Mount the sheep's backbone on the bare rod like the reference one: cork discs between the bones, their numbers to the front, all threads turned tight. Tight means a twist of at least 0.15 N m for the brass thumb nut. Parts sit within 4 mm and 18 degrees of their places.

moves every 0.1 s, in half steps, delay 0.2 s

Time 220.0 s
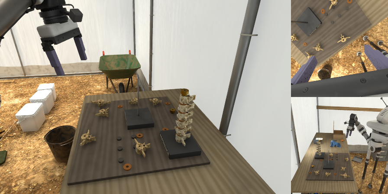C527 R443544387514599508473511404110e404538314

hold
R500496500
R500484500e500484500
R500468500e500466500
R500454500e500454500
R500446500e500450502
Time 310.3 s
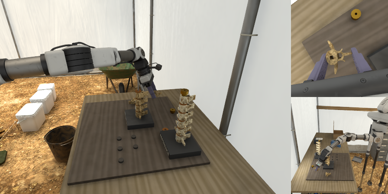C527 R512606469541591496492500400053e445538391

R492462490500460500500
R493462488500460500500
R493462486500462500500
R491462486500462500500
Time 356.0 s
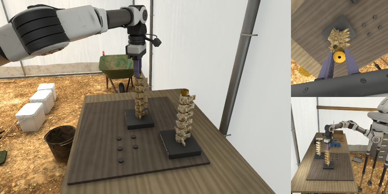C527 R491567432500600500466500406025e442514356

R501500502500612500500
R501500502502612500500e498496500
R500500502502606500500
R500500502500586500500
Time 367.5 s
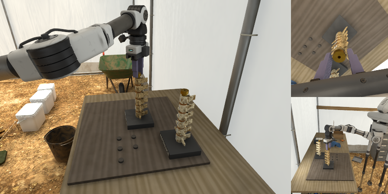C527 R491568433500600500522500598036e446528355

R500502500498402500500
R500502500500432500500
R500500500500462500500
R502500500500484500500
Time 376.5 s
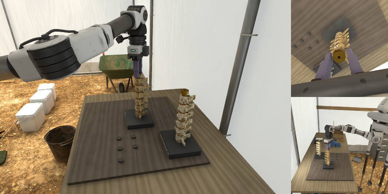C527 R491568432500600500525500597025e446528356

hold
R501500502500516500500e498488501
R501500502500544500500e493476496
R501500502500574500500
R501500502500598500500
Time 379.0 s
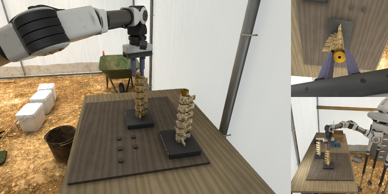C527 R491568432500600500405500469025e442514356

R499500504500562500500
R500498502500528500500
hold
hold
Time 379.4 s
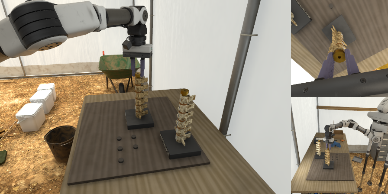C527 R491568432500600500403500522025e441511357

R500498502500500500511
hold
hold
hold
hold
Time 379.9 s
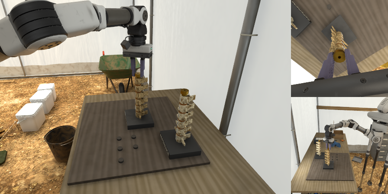C527 R491568432500600500403500526025e441511357

hold
R502500499500494500500
R500502500500472500500
R500502500500446500500
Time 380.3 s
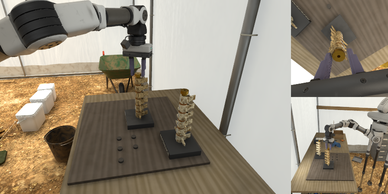C527 R491568433500600500403500525036e441511357

R500500500500420500500
R500500498500402500500
R500500500500396498500
R500500500500394498500
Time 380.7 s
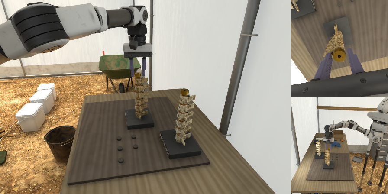C527 R491568433500600500402500480036e442513356

R500500500500394500500
R500500500500394500500
R500500500500394500500e507524497
R500500500500394500500
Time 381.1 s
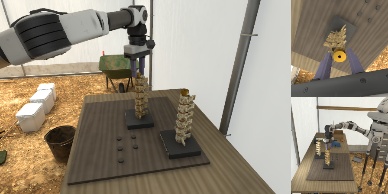C527 R491568433500600500453500412036e443518355

R500500500500394500500
R500500500500394498500
R500500500500394498500
R500500500498394500500
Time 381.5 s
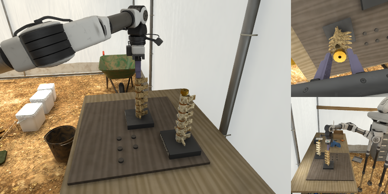C527 R491568433500600500529500404036e444522355

R500500500498394500500
R500500500500394500500
R500500500500394500500
R500500500500394500500
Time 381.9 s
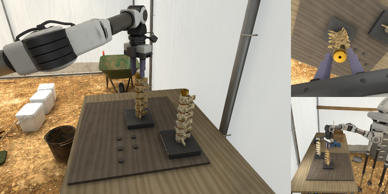C527 R491568433500600500583500445036e445523355

R500500500500392500500
R500500500500392500500
R500500500500394500500
R500500500500394500500
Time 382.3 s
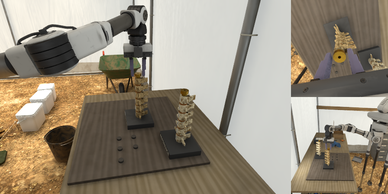C527 R491568433500600500595500530036e446526355

R500500500500394500500
R500500500500398500500
R500502500500422498500
R500502500500450500500
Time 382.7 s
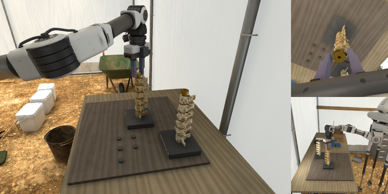C527 R491568433500600500555500583036e446528356

R502500500500474500500
R502500500
hold
R500500500500500500496
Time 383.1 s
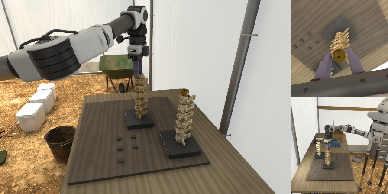C527 R491568433500600500525500597036e446529356

R500500500
hold
hold
R500500500500502500496
hold
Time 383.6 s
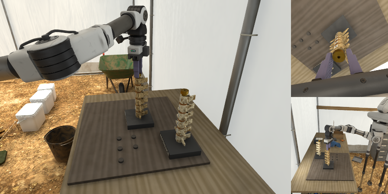C527 R491568433500600500525500597032e446529356

R500500500500500500496
hold
R500500502500500500496
hold
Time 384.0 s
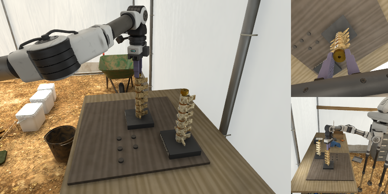C527 R491568432500600500525500597025e446529356

R500500502500504500500
R500500502500526500500e496482499
R500500502500554500500
R500500502500584500500
R500500502500602500500e496482501
R500500502500612500500
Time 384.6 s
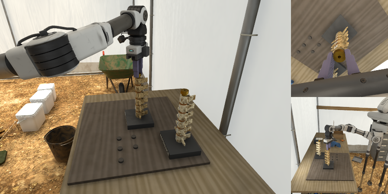C527 R491568432500600500551500586025e445526355

R500500502502614500500
R500500502502612500500
R500500502500612500500
R500500502500614500500
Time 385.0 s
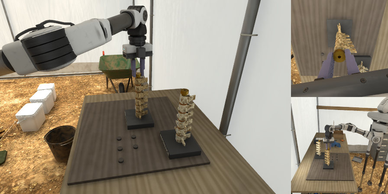C527 R491568432500600500595500532025e445523355

R500500502502614500500e500494502
R501500502502612500500
R501500502502612500500
R501500502500614500500
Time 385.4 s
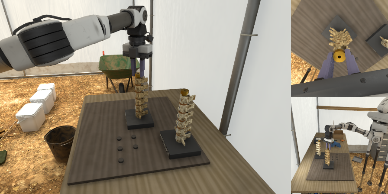C527 R491568432500600500582500442025e444520355

R501500502500614500500
R501500502502612500500
R501500502502612500500
R501500502500614500500
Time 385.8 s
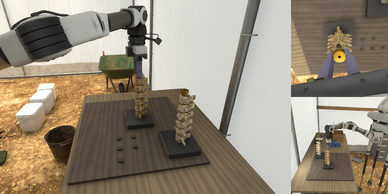C527 R491568432500600500522500403025e443517355

R501500502500614500500e495488503
R501500502500612500500e498496500
R501500502500612500500e504510499
R500500502502614500500
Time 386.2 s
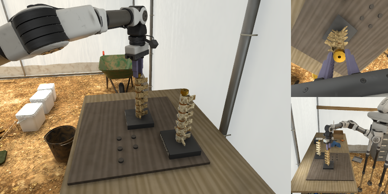C527 R491568432500600500435500424025e442514356

R500500502502610500500
R500500502500594500500e495490503
R500500502500574500500
R500500500500544500500
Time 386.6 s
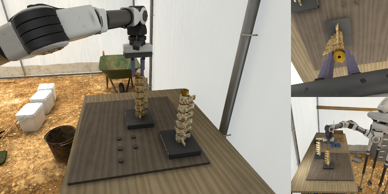C527 R491568432500600500401500486025e442513356

R499500498500516500505
hold
hold
hold
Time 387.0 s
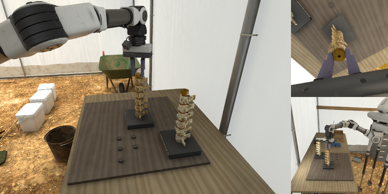C527 R491568433500600500402500520027e441512356

hold
R499500498
hold
hold
R499500498500500502517
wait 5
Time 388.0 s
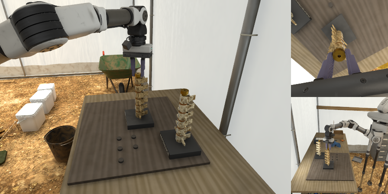C527 R491568433500600500402500520027e441512356

R500496500
R500488500
R500478500
R499468498500500498500
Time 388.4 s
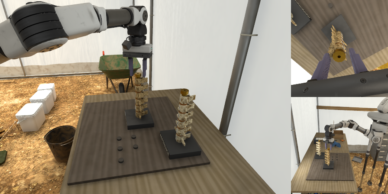C527 R491568433500600500402500520044e441512356

R493462496501496494500
R483460492504492491500e488482473
R476464488505490489500e489494458
R473466485506488485500e491502449
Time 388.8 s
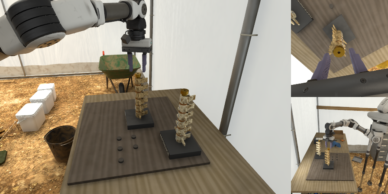C527 R490560432502600501402502518044e439508354

R472470487506486485500e493510449
R474476488505488487500e494510457
R480484489504490491500
R487490493502494492500
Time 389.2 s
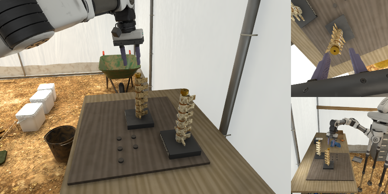C527 R484554429513599506401512509044e437509344

R493494496501496496500
hold
hold
hold
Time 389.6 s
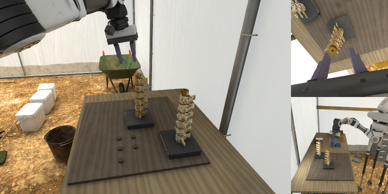C527 R481551428517598508402517505044e436509340

hold
hold
R500502500
hold
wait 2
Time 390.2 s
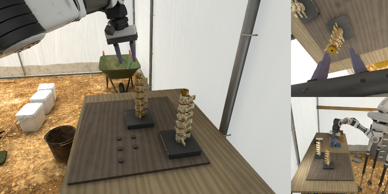C527 R481552428517598508401516505044e436509340

hold
hold
hold
hold
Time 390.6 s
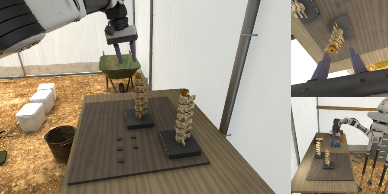C527 R481552428517598508401516505044e436509340

hold
hold
hold
hold
